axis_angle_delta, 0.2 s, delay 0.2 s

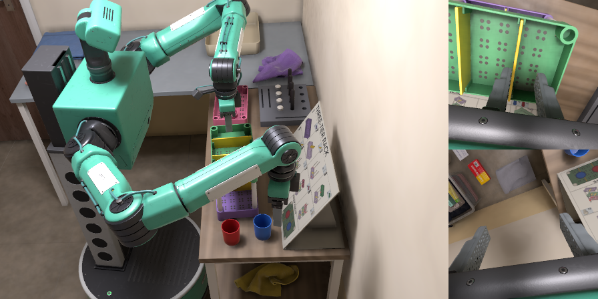R 636 -397 338, -1 0 -100, 6 100 0, 88. L 446 -8 276, 1 0 -100, -19 98 0, 30. Base. Camera 677 -1195 1269, -15 72 -67, 99 15 -7

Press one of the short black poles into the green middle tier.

right position: 0.0 0.1 0.0; rotation: -1.00 -0.01 0.06 0.1
left position: 3.9 8.6 2.9; rotation: 0.52 0.83 0.22 0.1; gripper: 3.2
base: 0.0 0.0 0.0
